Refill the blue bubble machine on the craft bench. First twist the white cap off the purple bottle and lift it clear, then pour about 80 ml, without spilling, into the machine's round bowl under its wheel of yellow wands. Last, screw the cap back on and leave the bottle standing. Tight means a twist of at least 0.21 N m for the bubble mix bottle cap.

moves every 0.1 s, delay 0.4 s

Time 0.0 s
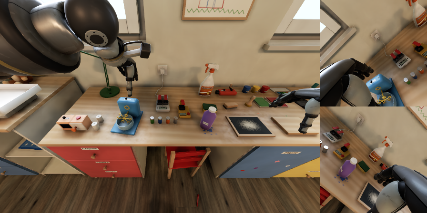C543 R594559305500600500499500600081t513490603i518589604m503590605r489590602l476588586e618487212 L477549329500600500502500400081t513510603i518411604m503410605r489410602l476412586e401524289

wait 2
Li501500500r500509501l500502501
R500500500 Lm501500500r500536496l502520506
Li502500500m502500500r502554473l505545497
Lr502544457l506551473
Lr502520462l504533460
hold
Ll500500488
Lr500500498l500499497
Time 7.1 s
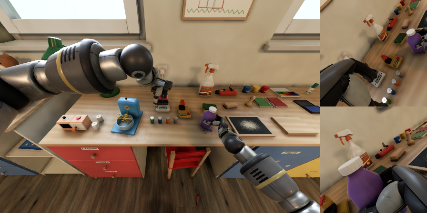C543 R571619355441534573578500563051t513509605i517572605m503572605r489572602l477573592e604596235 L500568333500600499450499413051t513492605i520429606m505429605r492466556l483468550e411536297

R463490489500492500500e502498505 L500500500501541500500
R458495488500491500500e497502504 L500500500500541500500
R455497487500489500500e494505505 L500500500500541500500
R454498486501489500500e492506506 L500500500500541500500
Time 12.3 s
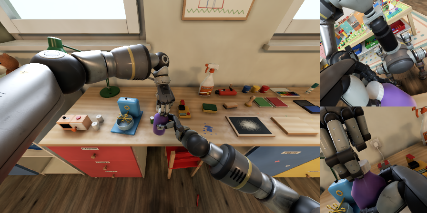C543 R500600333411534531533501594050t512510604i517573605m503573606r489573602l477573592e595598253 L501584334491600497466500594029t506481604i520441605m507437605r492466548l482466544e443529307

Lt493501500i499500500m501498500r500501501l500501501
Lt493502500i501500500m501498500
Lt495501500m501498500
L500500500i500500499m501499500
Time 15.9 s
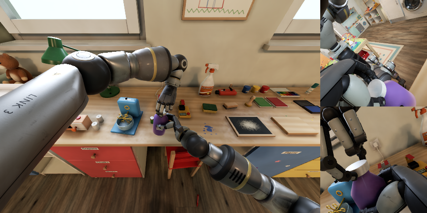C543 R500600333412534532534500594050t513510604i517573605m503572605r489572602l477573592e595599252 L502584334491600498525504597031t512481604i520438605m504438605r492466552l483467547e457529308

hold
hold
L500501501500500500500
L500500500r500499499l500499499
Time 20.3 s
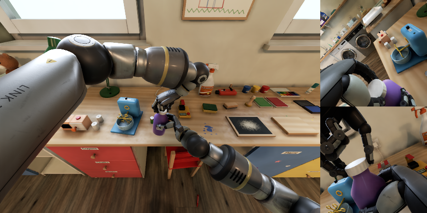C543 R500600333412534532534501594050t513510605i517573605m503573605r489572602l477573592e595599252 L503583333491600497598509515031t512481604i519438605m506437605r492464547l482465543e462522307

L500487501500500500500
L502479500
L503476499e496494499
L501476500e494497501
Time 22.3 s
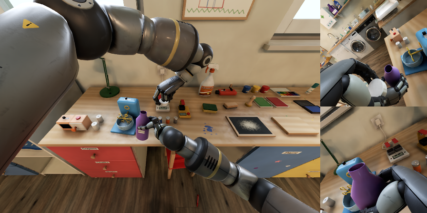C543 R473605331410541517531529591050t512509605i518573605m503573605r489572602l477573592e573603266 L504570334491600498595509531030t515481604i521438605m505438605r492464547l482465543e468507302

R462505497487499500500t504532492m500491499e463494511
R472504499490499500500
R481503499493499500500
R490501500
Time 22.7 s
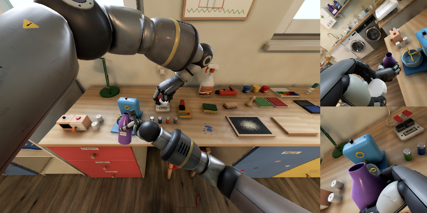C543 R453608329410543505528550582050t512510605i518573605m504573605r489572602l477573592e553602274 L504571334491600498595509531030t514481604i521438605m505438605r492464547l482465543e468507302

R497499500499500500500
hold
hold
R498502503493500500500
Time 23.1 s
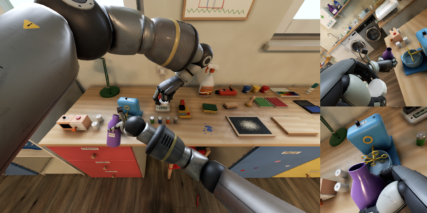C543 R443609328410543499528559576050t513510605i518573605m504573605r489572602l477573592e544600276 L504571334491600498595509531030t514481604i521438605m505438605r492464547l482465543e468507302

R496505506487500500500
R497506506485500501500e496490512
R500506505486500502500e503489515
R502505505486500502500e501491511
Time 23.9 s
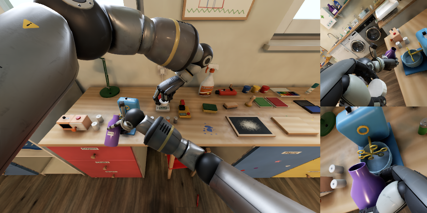C543 R442613331409540488526577558050t513510605i518573605m504573605r489572602l477573592e541596281 L504571334491600498595509531030t514481604i521438605m505438605r492464547l482465543e468507302

R501501499487500502500t503537489i499477497m500487498r500495500e500492508
R500500500488500502500
R500500500490500501500e499494506
R500501500492500501500
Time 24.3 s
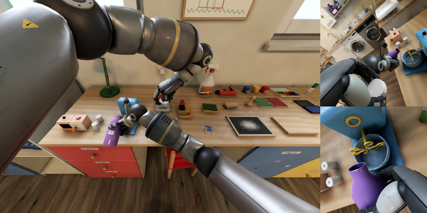C543 R442614331408533481523588541050t513510605i518573605m504573605r490572602l477573592e541592284 L504571334491600498595509531030t514481604i521438605m505438605r492464547l482465543e468507302

R500502501494500501500
R500501500495500501500e493503495
R500500499495500501500
R500499500495500501500e492502496
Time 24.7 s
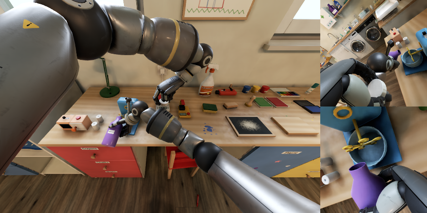C543 R442614331407528476522594526050t513510605i517573605m503573605r489572602l477573592e541590287 L504570334491600498595509531031t513481604i520438605m505438605r492464547l482465543e468507302

R500499501495500501500
R500499500495500501500e493502497
R501499500496500500500
R500499500496500500500e493502497
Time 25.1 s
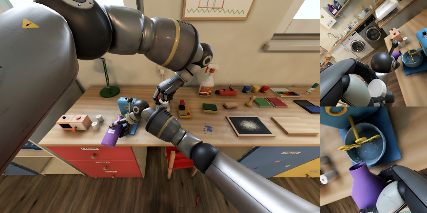C543 R442615331407525474520596519050t513510605i517573605m503573605r489572602l477573592e538591285 L504571334491600498595509531031t513481604i520438605m505438605r492464547l482465543e468507302

R500498501497500501500e492501496
R500499500497500501500e495500498
R500499500497500500500e497499500
R500499500497500500500e496500500
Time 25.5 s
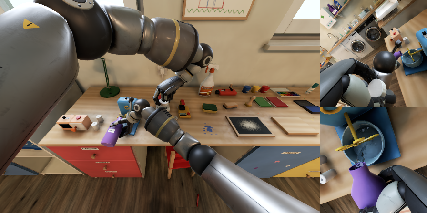C543 R442614331406522473519597513050t513510605i517573605m503573605r489572602l477573592e535591284 L504570334491600498595509531031t513481604i520438605m505438605r492464547l482465543e468507302

Re495501498
R500499500498500501500
hold
R500499501499500500500
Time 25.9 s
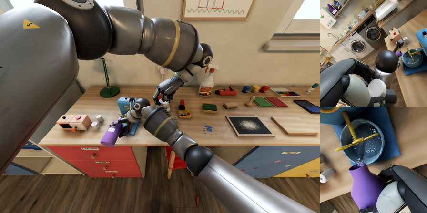C543 R442614331406520472519598508050t513510605i517573605m503573605r489572602l477573592e533592283 L504571334491600498595509531031t513481604i520438605m505438605r492464547l482465543e468507302

hold
R500499500499500500500
hold
hold
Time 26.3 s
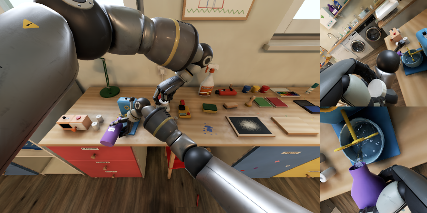C543 R442614331406519471518598506050t513510605i517573605m503573605r489572602l477573592e532592283 L504571334491600498595509531031t513481604i520438605m505438605r492464547l482465543e468507302

hold
hold
hold
hold
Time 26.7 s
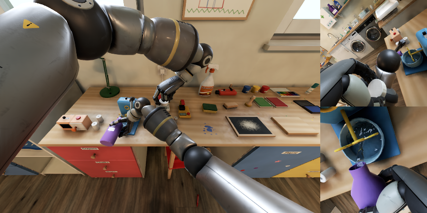C543 R442614331406519471518598505050t513510605i517573605m503573605r489572602l477573592e531591283 L504571334491600498595509531031t513481604i520438605m505438605r492464547l482465543e468507302

hold
hold
R500500500501500500500
R500501499506500499500e508501501
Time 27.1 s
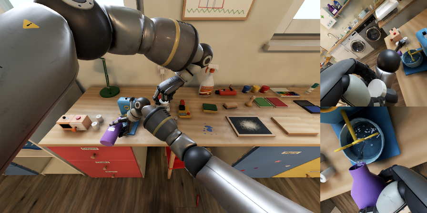C543 R442614331406519471518598506050t513510605i517573605m503573605r489572602l477573592e531591283 L504571334491600498595509531031t513481604i520438605m505438605r492464547l482465543e468507302

R500501499511500498500e515501503
R501500499514500497500e518500504 Lt502468488m501515495
R500499499516500497500e518499505
R499498499517500498500e518497506
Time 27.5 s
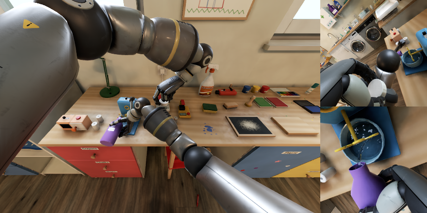C543 R442614331406521472519598509050t513510605i517573605m503573605r489572602l477573592e533592283 L504571334491600498595509531031t513481604i520438605m505438605r492464547l482465543e468507302

R500498500517500498500e516496506
R501497500516500497500
R500495500516500497500
R499494498516500497500
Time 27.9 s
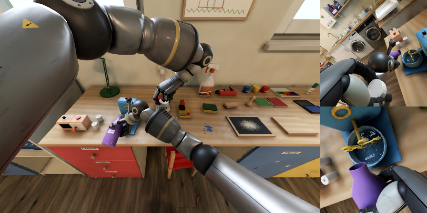C543 R442614331407530478522592533050t513510605i517573605m503573605r489572602l477573592e540591286 L504570334491600498595509531031t511482604i520439605m506437605r492464547l482465543e468507302

R500494496517500497500
R500493495517500497500e507502499 Lt506467487
R499492494516500498500e506501499
R499492496513500498500e503501499
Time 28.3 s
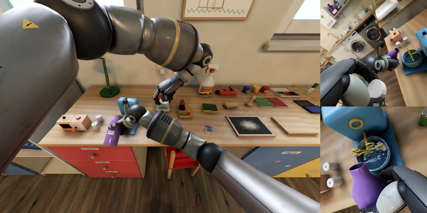C543 R442613331409539487526580555050t513510605i517573605m503572605r489572602l477573592e544591286 L504571334491600498595509531031t511482604i520439605m506437605r492464547l482465543e468507302

R500495497509500498500e502501499
R500497499505500499500
R500499500
hold
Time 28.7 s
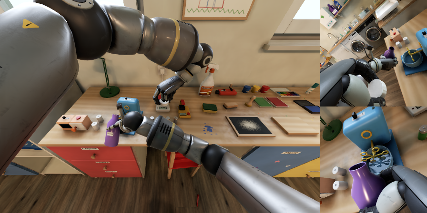C543 R442610329410544497528563572050t513510605i517573605m503572605r489572602l477573592e547592285 L504570334491600498595509531031t512482604i520439605m506438605r492464547l482465543e468507302

hold
hold
hold
hold
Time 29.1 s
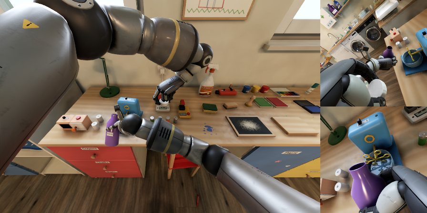C543 R442609329411545499529560575050t513510605i517573605m503572605r489572602l477573592e547592285 L504571334491600498595509531031t512482604i520439605m506438605r492464547l482465543e468507302

hold
hold
hold
hold
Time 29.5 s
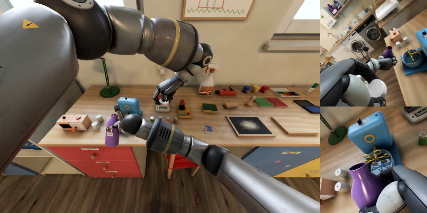C543 R442609329411545499529560575050t513510605i517573605m503572605r489572602l477573592e547592285 L504571334491600498595509531031t512482604i520439605m506438605r492464547l482465543e468507302

Lt506467487
hold
hold
hold
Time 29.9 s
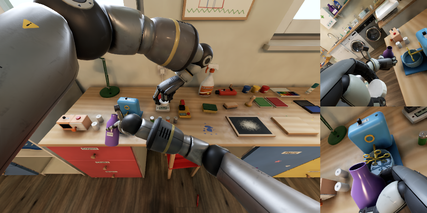C543 R442609329411545499529560575050t513510605i517573605m503572605r489572602l477573592e547592285 L504571334491600498595509531031t512482604i520439605m506438605r492464547l482465543e468507302

R508498500502501500500
R518496500506501500500
R530495500509500500500
R538494501512501500500e538503493
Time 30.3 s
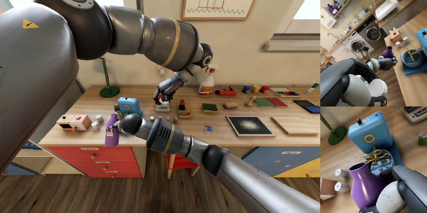C543 R442609329411545499529560575050t513510605i517573605m503572605r489572602l477573592e547592285 L504570334491600498595509531031t515482604i520439605m506438605r492464547l482465543e468507302

R544493502514501500500e544501490
R547493501515501499500e547501485 Lt502467487m499514496
R549492501516501499500e547500482
R549492501517501500500e547498479
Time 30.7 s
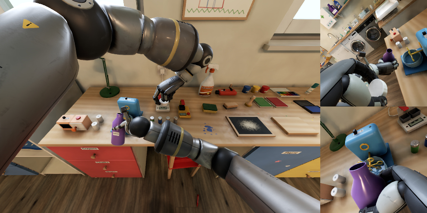C543 R454607330411544506530549582050t513510605i517573605m503572605r489572602l477573592e559594283 L504571334491600498595509531031t515482604i520439605m506438605r492464547l482465543e468507302

R549493502517501500500e546496477
R548493501516501499500e543494475
R544493501514501499500e537493475
R538494501512501499500e530493477
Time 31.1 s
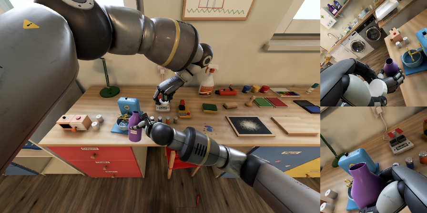C543 R475604331411542518532527591050t513510605i517573605m503572605r489572602l477573592e580594275 L504571334491600498595509531031t515482604i520439605m506438605r492464547l482465543e468507302

R528496501509501499500e522494482 Lt501467487
R519497501507501500500e514496487
R510498500
hold
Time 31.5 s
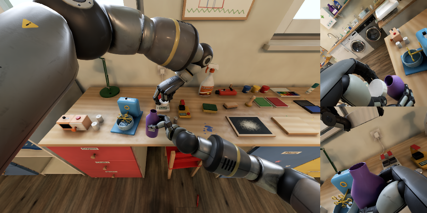C543 R495601332412538528533506594050t513510605i517573605m503572605r489572602l477573592e597591265 L504570334491600498595509531031t515482604i520439605m506438605r492464547l482465543e468507302

hold
hold
hold
L498510499e501501500
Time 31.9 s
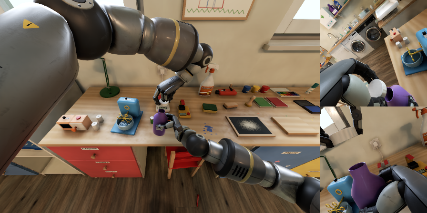C543 R500600332412536531534500594050t513510605i517573605m503572605r489572602l477573592e601590261 L504571334491600498595509531031t513482604i520439605m506438605r492464547l482465543e468507302

L495521499e502502500
L496522499e503504501
L498518499e503504501
L499514500e503503500
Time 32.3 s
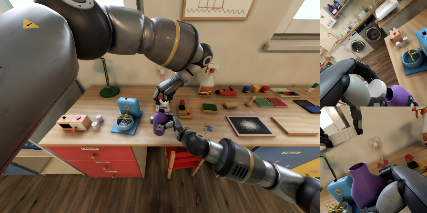C543 R500600333412536531534501594050t513510605i517573605m503572605r489572602l477573592e601590262 L504572334491600498595509531031t512482604i520439605m506438605r492464547l482465543e468507302

L499510500e502503500
L499508500e501503500
L499507500500504500500e499503501
L500504499498522500500e488506505
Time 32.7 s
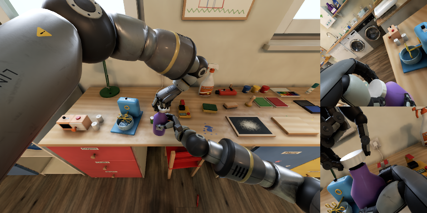C543 R500600332412536531534501594050t513510605i517573605m503572605r489572602l477573592e601590261 L503581334491600498595509531031t512482604i520439605m506438605r492464547l482465543e470509302

L500502498496541499500e474511508
L500501499495550498500e470506506
L500500499496552498500t505467487m500515495
L501501499496553498500e470491500
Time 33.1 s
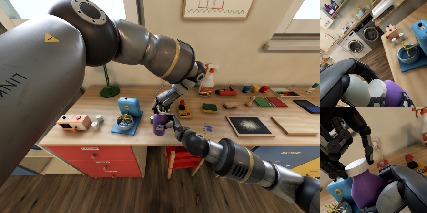C543 R500600332412536531534501594050t513510605i517573605m503572605r489572602l477573592e600590261 L502583334491600498598510517031t513482604i520439605m506438605r492464547l482465543e468510303

L500501499495553499500
L499501499495552499500
L500500498495552498500e460491494
L500501498495552498500
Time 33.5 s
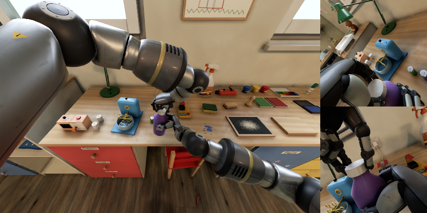C543 R500600333412536532534501594050t513510605i516573605m503572605r489572602l477573592e600590262 L502584334491600498582506443031t514482604i520439605m506438605r492464547l482465543e455510305

L499501499496552498500e455498491
L498502499495552499500
L499501499495551499500t501467487e461503489
L499500499496545498500
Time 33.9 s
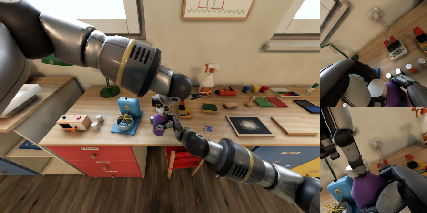C543 R500600333412536531534501594050t513510605i516573605m503572605r489572602l477573592e600590262 L502584333491600497517499401031t515482604i520439605m506438605r492464547l482465543e437507302

L499500499497539498500
L499502500497536499500
L499501501497534499500
L499501501497533499500
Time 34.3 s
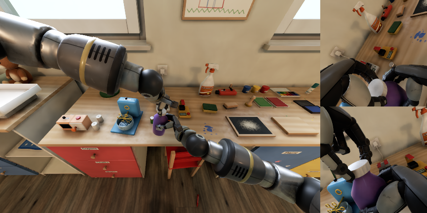C543 R500600332412536532534500594050t512510605i517572605m503572605r489572602l477573592e601590261 L502584333491600497445493417031t515482604i520438605m506438605r492464547l482465543e421507297

L499501500498532499500
L499501500497534500500
L499501501497537500500
L500501501497540499500
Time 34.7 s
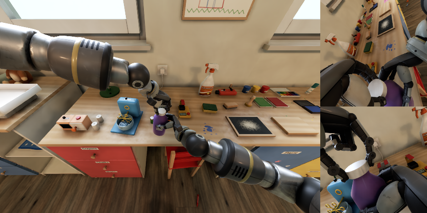C543 R500600333412536532534500594050t512510605i517572605m503572605r489572602l477573592e600590261 L501584333492600497411491456031t514482604i520439605m506438605r492464547l482465543e416512296

L499501500496546499500
L500501500496551500500e533520515
L500502501496553500500
L500501501496553500500e547509513
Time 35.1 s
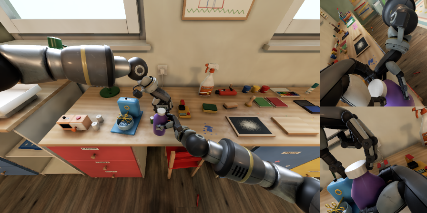C543 R500600333412536532534501594050t512510605i517572605m503572605r489572602l477573592e600590261 L501584333492600498401492509031t514482604i520439605m506438605r492464547l482465543e416525299

Rt505537489m500487498 L500501501495553499500
L500501500496551500500e548503508
L500502500497544500500t499467487i498516496
L500501501497536500500
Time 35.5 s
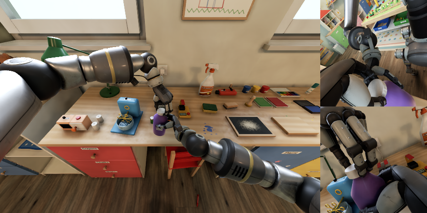C543 R500600333412536532534501594050t512510605i517572605m503572605r489572602l477573592e600590261 L501584334492600498436496576031t514482604i520438605m506438605r492464547l482465543e433532306

L500501500498528501500e525497500
L500501500499521501500t492467487m500512496
Rt501538488i501477496m501488498 L499501500500512501500e509494500
Lt489467486
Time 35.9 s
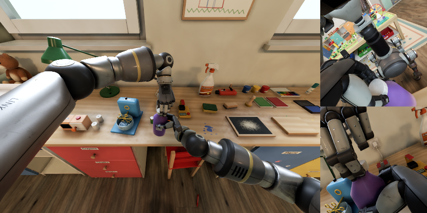C543 R500600332413537532535500594050t514510605i516572605m502571605r489571602l477573592e600590261 L502584334493600497496503600030t520482604i518438605m505440605r492464547l482465543e450534308

hold
Lt487467486i500517496
Lt493475491i500512497m500508497
Lt497493499i500504500m500503500
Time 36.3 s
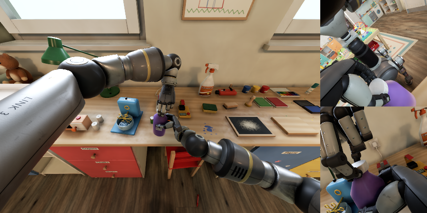C543 R500600333413537533535500594050t514509605i516572605m503571605r489570602l477573592e600590261 L502584334492600496514505599029t522481604i518438605m505440604r492464547l482465543e454532308

Lt501501500i499500500m500501500
Li500500499m501500500
Lt499501500i500500499m501499500
Lt498501500i500499500
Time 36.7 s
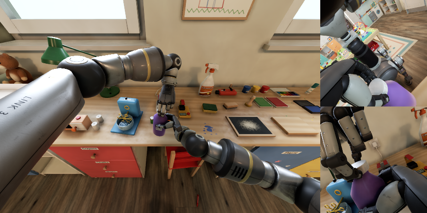C543 R500600333413536532535501594049t514509605i516572605m503571605r489570602l477573592e600590261 L502584334492600496514505599030t522481604i518437605m504439605r492464547l482465543e454532308

Lt498503500i500497501m500497500
Lt495509500i501492501m500492500r500501502l500501502
Lt493511500i502490500m500488500r500501503l500501503
Lt493507500i502494500m500491500r500503504
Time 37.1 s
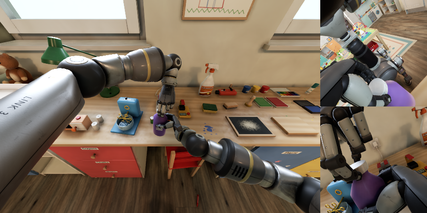C543 R500600333412536532534501594049t513509605i517572605m503571605r489571602l477573592e600590262 L502584334492600497515505599034t523483604i518436605m505438605r492464547l482465543e454532308

Rt501538489m501488498 Li501498500m500497500r500501505l501501504
Lt497500500i501501500m500502500
L500498500i500502500r500499503l500500503
L501492500i500502500r500500502
